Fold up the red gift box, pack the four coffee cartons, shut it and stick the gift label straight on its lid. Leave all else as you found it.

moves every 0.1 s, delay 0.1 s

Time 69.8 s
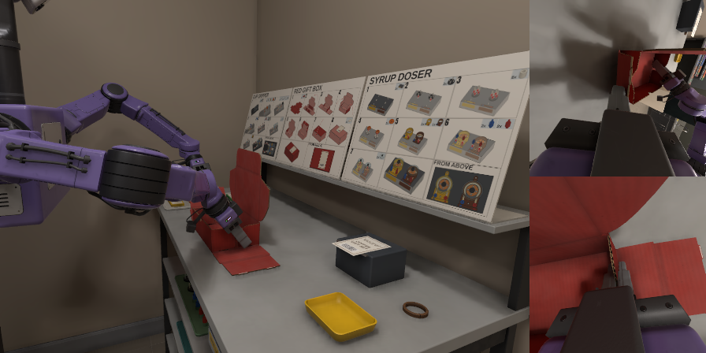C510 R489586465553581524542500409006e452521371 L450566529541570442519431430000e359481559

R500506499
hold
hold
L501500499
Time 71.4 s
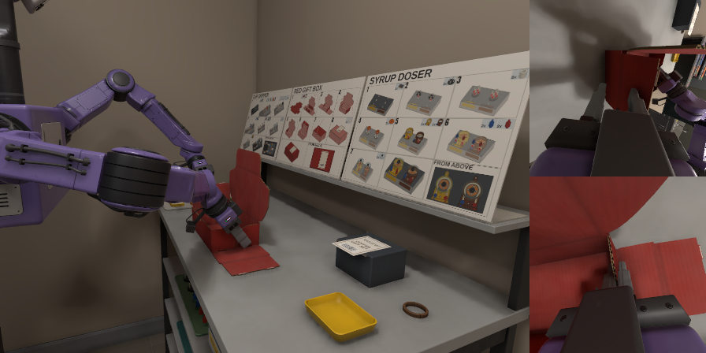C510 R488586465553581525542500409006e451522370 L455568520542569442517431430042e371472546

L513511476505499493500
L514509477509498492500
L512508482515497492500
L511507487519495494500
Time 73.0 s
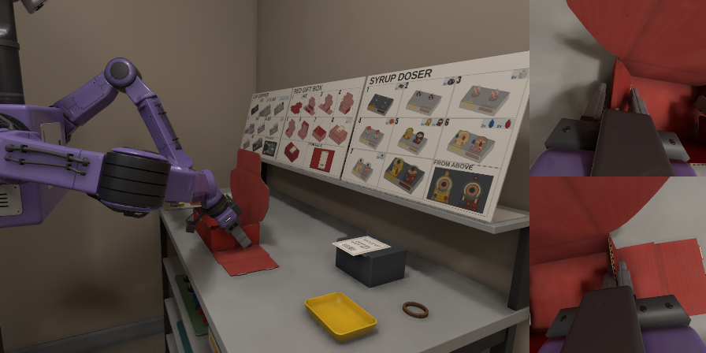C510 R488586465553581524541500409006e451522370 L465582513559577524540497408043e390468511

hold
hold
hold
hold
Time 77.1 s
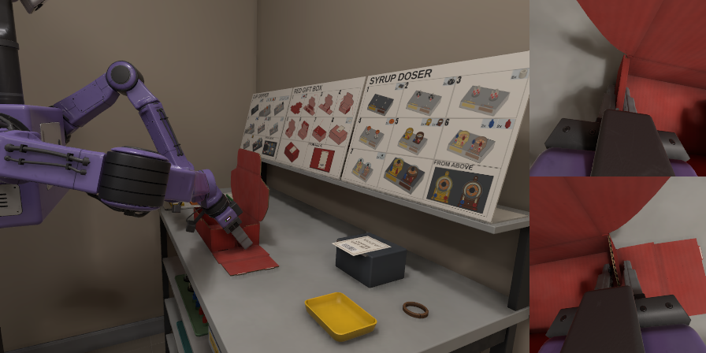C510 R489586465553581524541500409023e452522371 L465584515558578526541500409013e392470510

R496471497500499500500
R494456495
R494451492501498502500e498478484
R499460485503496508500e494485473
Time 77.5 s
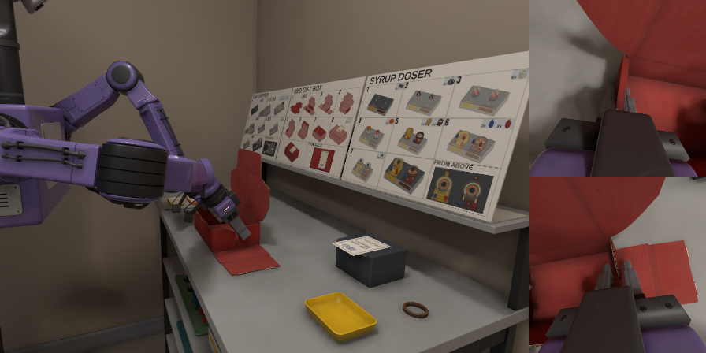C510 R487575463553581525542501409023e451516368 L465584515557578526542500409013e392470510

R505472476506494514500e489492462
R510483469509492518500e484499454
R512490466511491519500
R513495465511490520500
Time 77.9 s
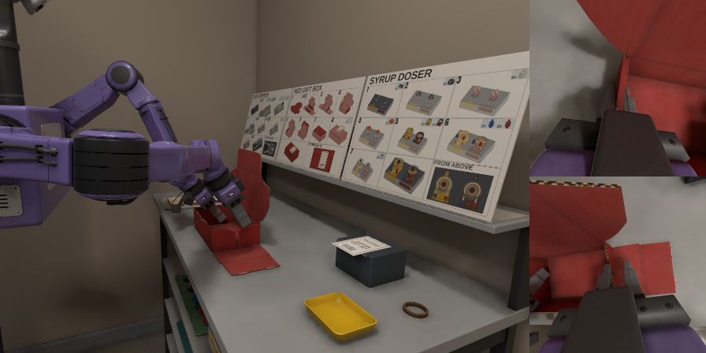C510 R488567455537586535547515413023e447514355 L465584515557578526542500409013e392470510

R514497464511491520500
R515500462512491520500
R516503459512492520500
R516508456513493520500
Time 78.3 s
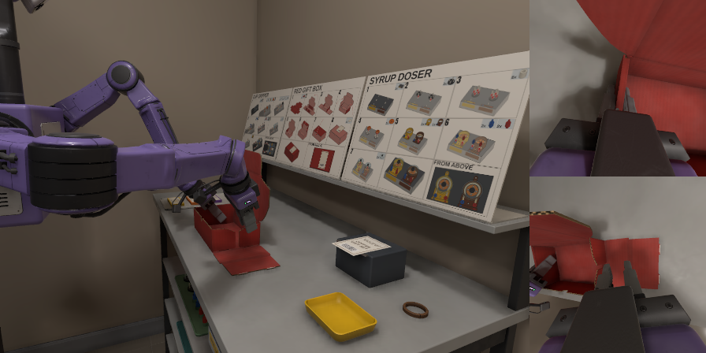C510 R492567443513586548550536421023e442516344 L465584515557578526542500409013e392470510

R517512453513494520500e488514484
R517515451513494520500
R517514453512495518500
R513510466509496513500
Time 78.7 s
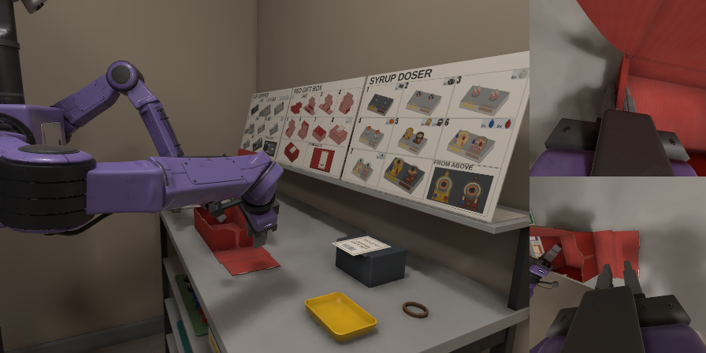C510 R497570427492579560544557431023e438520340 L465584515557578527542500409013e392470510

R507505482
R502503494502499503500
hold
R501501500
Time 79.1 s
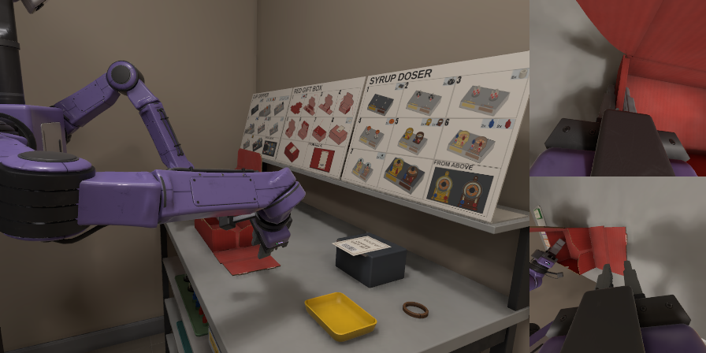C510 R499572422486575564542563435023e438521340 L465584515557578526542500409013e392470510

hold
R502504500500500500477 L501500500
R502510500 L501491500
R501516499500500501500 L500480500501500499500
R500518499 L498470499500500500500
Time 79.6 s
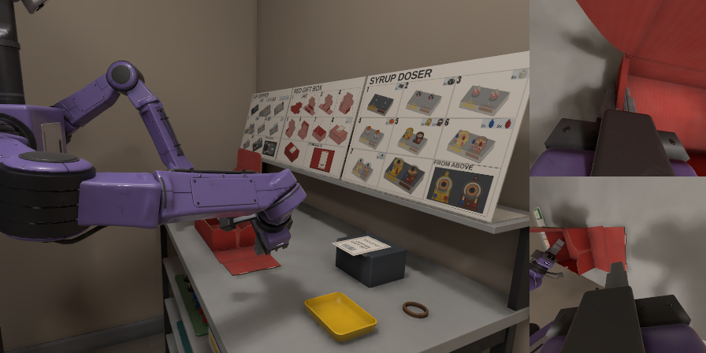C510 R499573422486576564542563435000e438521340 L465583515558577527542500409013e391468509

R498520500 L496471498499501501500
R497523505 L497481499499500501500
R495524510
R494523516
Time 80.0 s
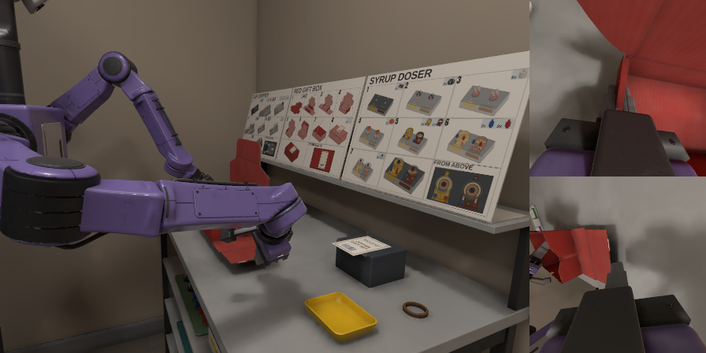C510 R499580423485575564541564435000e439523342 L464575515558577527542500409013e387463506

R492519518
R491513520 L500499500
R491506517 L499504499
R493499512 L499515499
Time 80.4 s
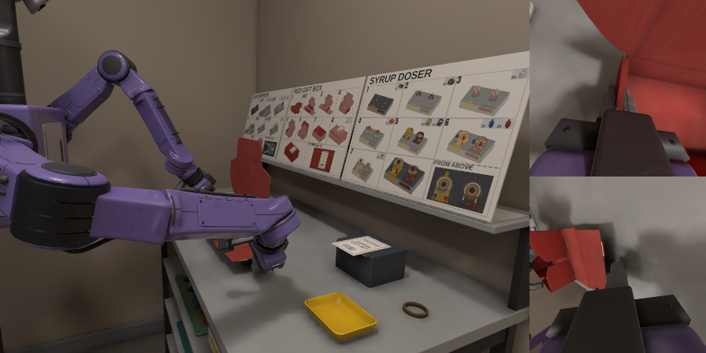C510 R497586428485575564541564435000e440525344 L465575515557577527542500409013e387463506

R496494507 L500523500
R499491504e499501499 L500526500
R498486506 L500522499
R496479508 L500518499
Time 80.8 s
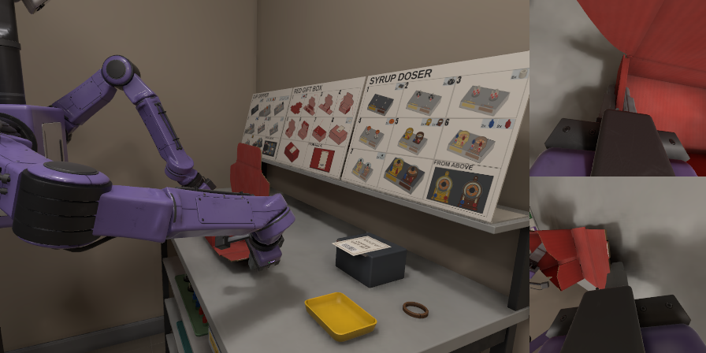C510 R495584431485575564541563435000e440524344 L465581515557577527542500409013e391468509

R494471512502499501500 L500512499
R492468515504499502500 L499507500
R491468518505499502500
R491470521505499502500
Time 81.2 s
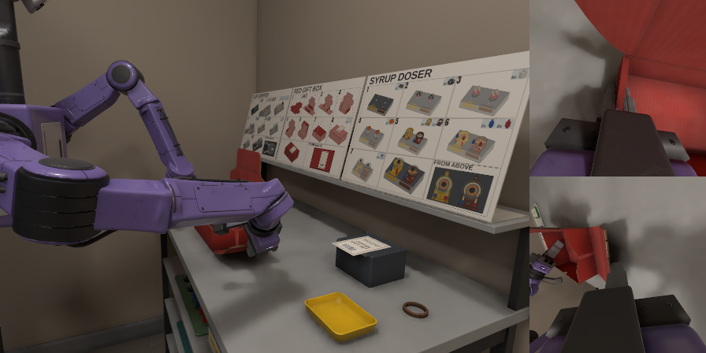C510 R493575434484574566541565436000e440522343 L465584515557578526542500409013e392469510

R490474524505499502500
R488478527504499502500
R487486530
R486493532e506502510
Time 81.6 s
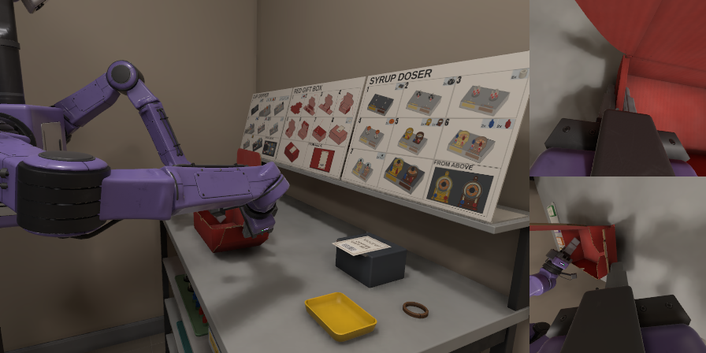C510 R490567442482570569540569440000e441520345 L465584515557578526542500409013e392469510

R488498528e505504509
R492501519
hold
hold
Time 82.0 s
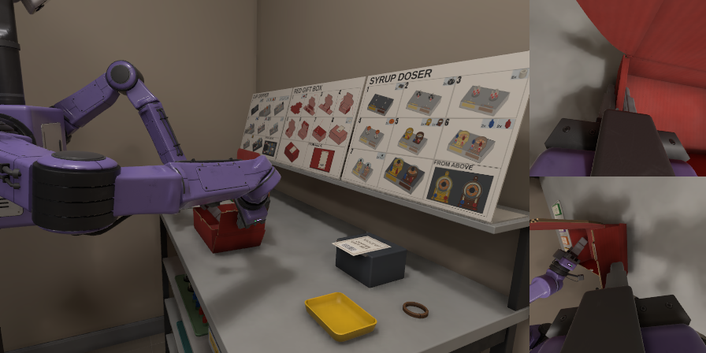C510 R486566449482570569540570441000e443521347 L465584515557578526542500409013e391469509

hold
hold
R497504508501500499540
R493508516501500497540
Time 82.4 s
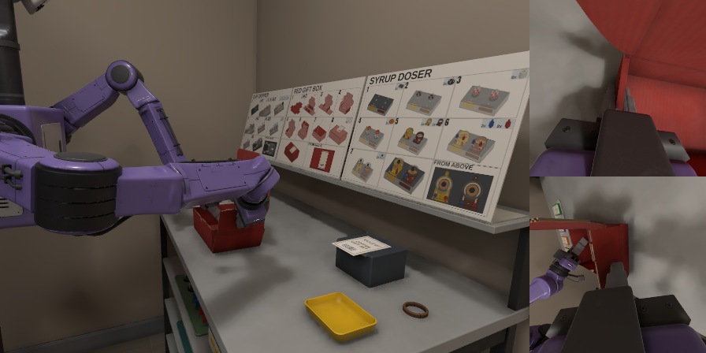C510 R486566450482570569540570441000e443521348 L465584515557578526542500409013e391469509

R490511522502500496529
R489512524502500495500
R490511525501500492500
R491510525500501488500
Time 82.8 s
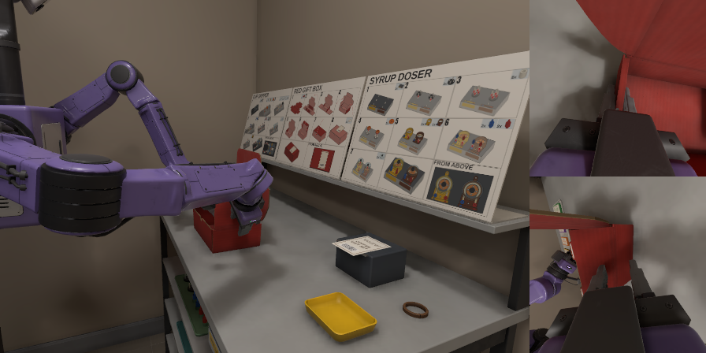C510 R483569456485569571543569442041e444523349 L465584515557578526542500409013e391469510

R494508522497503483500
R497508517493505481500e503492504
R500506513490507480500e504490506
R502507510487508481500e506489510
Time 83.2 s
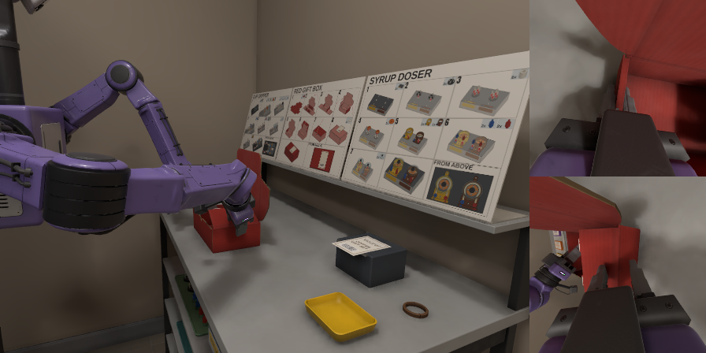C510 R482571462500573568552558438041e445520351 L464584515557578527542500409013e392469509

R505508507486510481500
R507509506486511481500
R508510505487511481500
R508511505487511481500
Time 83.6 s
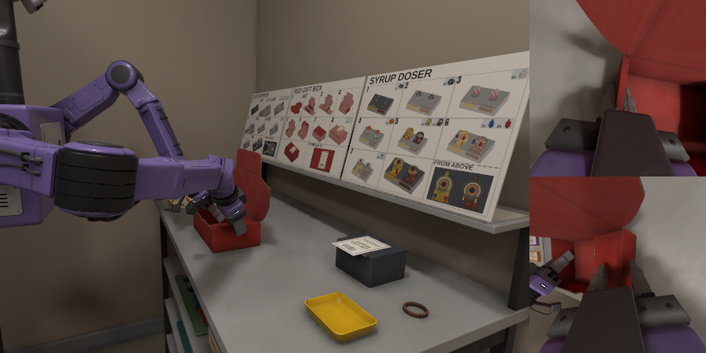C510 R482573464522580556555537425042e447517355 L464584515557578526542500409013e392469509

R509515504487512481500
R510519504486513482500
R510521503487514482500
R510520504488514483500e509508537
